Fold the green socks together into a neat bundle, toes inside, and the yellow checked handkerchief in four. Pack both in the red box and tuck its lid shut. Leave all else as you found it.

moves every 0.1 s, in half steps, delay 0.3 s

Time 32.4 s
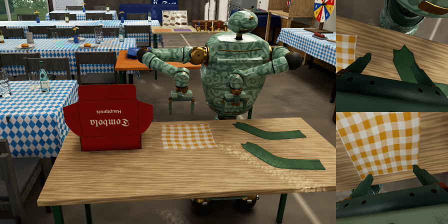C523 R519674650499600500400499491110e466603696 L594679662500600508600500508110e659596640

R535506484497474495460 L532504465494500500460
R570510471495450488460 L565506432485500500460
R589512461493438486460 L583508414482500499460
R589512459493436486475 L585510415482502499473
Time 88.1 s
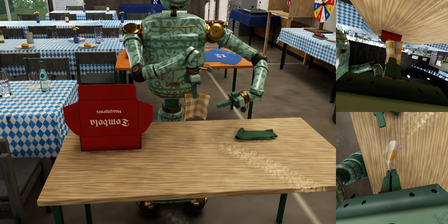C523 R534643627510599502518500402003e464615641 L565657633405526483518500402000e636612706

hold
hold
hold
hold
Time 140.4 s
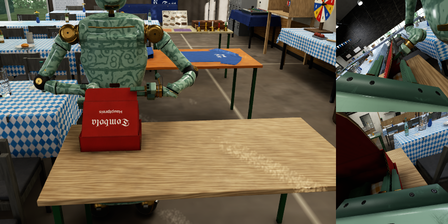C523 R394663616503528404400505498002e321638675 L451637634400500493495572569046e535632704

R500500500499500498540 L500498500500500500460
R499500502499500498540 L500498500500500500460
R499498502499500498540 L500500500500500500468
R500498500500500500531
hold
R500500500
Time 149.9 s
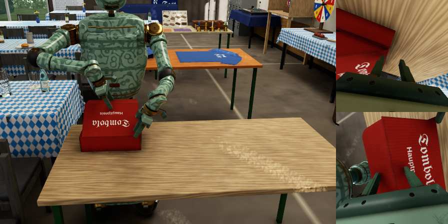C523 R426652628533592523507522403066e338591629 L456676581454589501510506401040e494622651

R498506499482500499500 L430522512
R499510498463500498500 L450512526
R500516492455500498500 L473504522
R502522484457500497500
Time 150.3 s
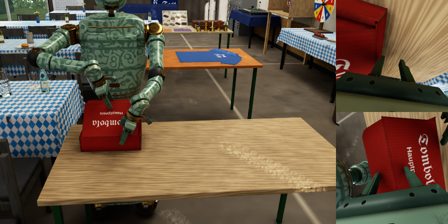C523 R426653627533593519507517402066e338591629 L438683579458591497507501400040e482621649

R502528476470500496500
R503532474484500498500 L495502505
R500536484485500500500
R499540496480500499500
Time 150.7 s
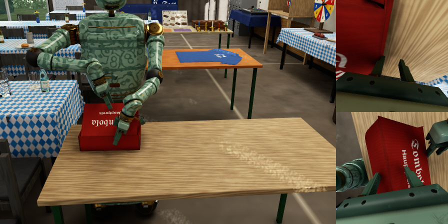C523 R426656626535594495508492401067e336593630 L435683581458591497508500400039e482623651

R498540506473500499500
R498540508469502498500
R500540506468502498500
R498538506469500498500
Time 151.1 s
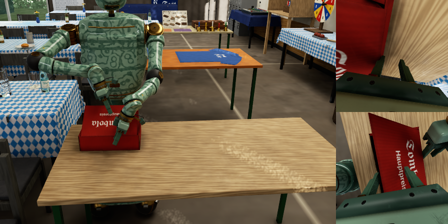C523 R426663624536592485508481402067e336599632 L435683581458591496508500400039e482623651

R499524502478500498500
hold
hold
R499502496
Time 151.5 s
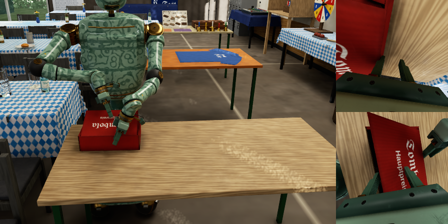C523 R426671627537587467507462408067e336608636 L435683581458591496508500400039e482623651

R499502496500500500500
R498510499514500502500
R498516501530500504500
R499520504542500505500
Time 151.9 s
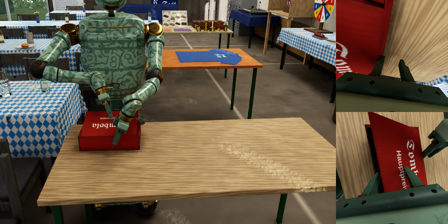C523 R426671627537586465507460409067e336608636 L435683581458591496508500400039e482623651

R499524502545502504500
R500526500547502504500
R501526498545500504500
R501518496531500502500
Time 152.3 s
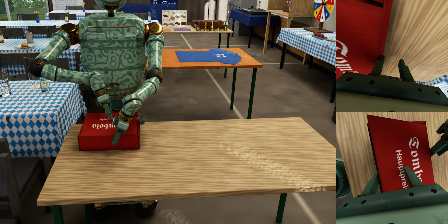C523 R426674628536592485508481402068e337604634 L435683581458591496508499400039e482623651

hold
hold
R502504501504500501500
hold
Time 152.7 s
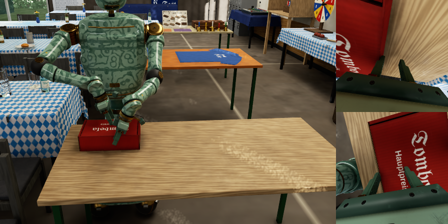C523 R426678628534594506508504400065e339604633 L435683581458591496508500400040e482623651

hold
R499470502 L505470497
R494438500e487456488 L512438493
R472424497500500500500 L525418498500500500500
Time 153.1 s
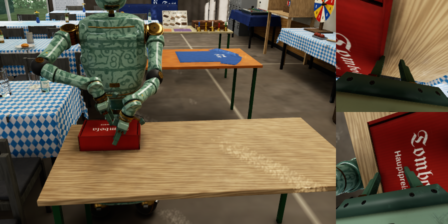C523 R426678628534594507508505400065e340603632 L435683581458591496508500400039e482623651

R446434492498500499500 L537424516501500498500
R423448488498500499500 L552440537501500496500
R410460486498500499500 L562456554501502496500
R405466485496500501500 L570466564502502494500
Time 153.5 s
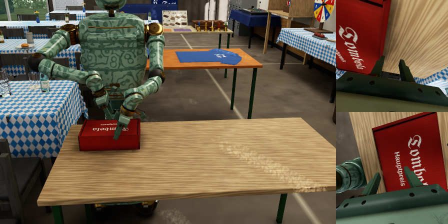C523 R422666627534594507508505400066e333594632 L438671581458591496508500400040e489623651

R404466487496500501500 L573468567
R405466485 L571468567503500495500e575506543
R410470486498500499500 L571466567503500495500
R442482491 L571466567503502495500
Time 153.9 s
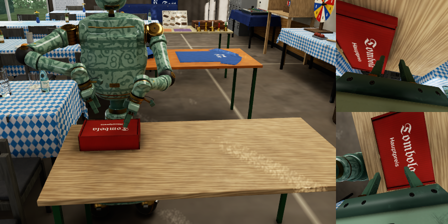C523 R404658624534594504507501400066e315588640 L451661592462592496508499400040e505627659

R478492496 L568470564503502495500
R498498499 L545482541
hold
hold
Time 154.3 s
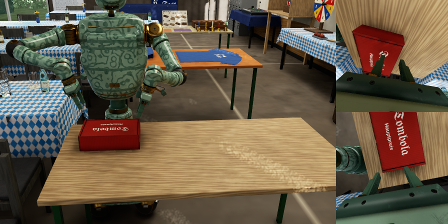C523 R389652622535594503507500400066e305585648 L466654605465594497508499400040e521625668

L498500501
hold
hold
R501500502 L501500502
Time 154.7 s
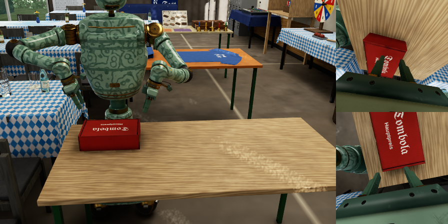C523 R388652622534594503507500400066e305584648 L470653608466594498508500400040e524624669

R501500502 L503500503
hold
hold
hold
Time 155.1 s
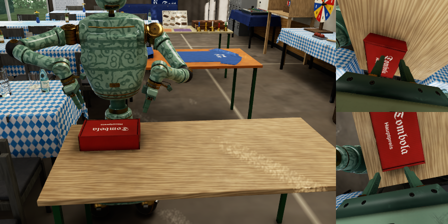C523 R389653622534594503507500400066e305585648 L470653609466594498508500400040e524624669

hold
hold
L500498500
hold
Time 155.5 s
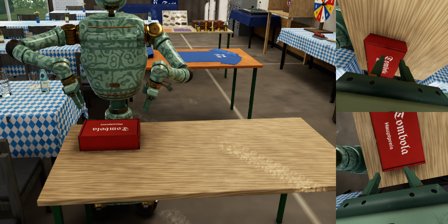C523 R389652622534594503507500400066e305585647 L470653609466594498508500400040e524624670

hold
hold
hold
hold
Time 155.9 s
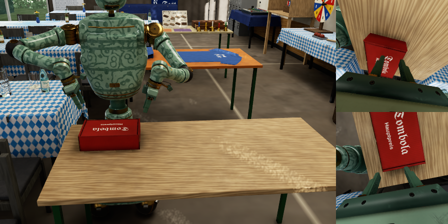C523 R389652622534594503507500400066e305585647 L470653609466594498508500400040e524624669

hold
hold
hold
hold
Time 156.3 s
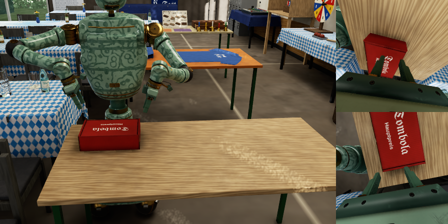C523 R389652622534594503507500400066e305585647 L470653609466594498508500400040e524624669

done
